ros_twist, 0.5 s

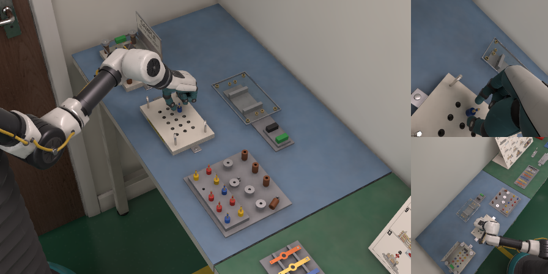R 575 -276 45, 0 0 -100, 92 -39 0, 11, tips 15 29 124, 15 66 126, 7 44 71, -10 41 64, -22 40 57. Base. Camera -352 -929 1145, 58 36 -74, 52 -85 -1

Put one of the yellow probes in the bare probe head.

twist: {linear: {x: -0.110, y: -0.101, z: 0.072}, angular: {x: 0.00, y: 0.00, z: 0.45}}
gripper: {position: 0.010}
thumb: {thumb_x: 0.000, thumb_y: 0.000, thumb_z: 0.000}
index: {index_x: 0.000, index_y: 0.000, index_z: 0.000}
middle: {middle_x: -0.001, middle_y: 0.000, middle_z: 0.004}
ring: {ring_x: 0.000, ring_y: 0.000, ring_z: 0.002}
little: {little_x: 0.001, little_y: -0.002, little_z: 0.005}
cmd_vel: {linear: {x: 0.000, y: 0.000}, angular: {z: 0.000}}
